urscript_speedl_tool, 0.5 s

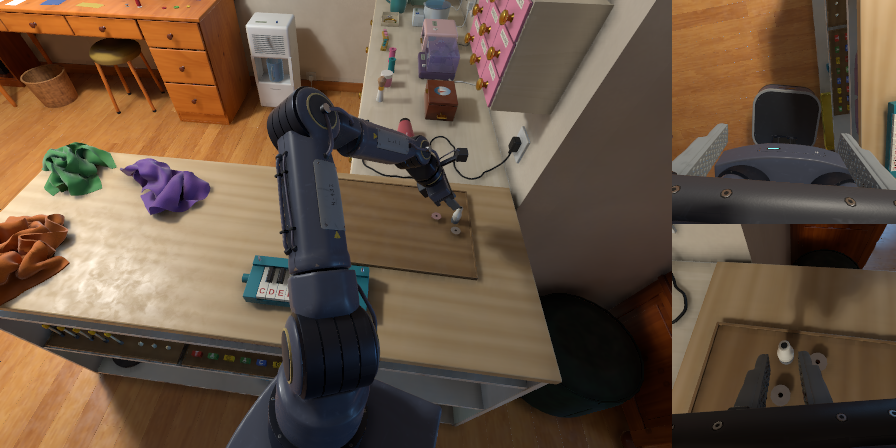R 314 657 597, 64 76 4, 6 0 -100, 28. L -391 362 32, 0 100 0, 37 0 93, 110. Base. Head -68 52. Camera 1536, 0 79 62, 100 0 0

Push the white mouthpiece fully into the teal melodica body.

speedl(in_tool([0.000, 0.003, 0.077, 0.01, 0.00, -0.01]), a=5) # right
rq_move(190) # right
speedl(in_tool([0.000, 0.000, 0.000, 0.00, 0.00, 0.00]), a=5) # left
rq_move(0) # left
set_base([0.000, 0.000, 0.000])
set_head([0.00, 0.00])
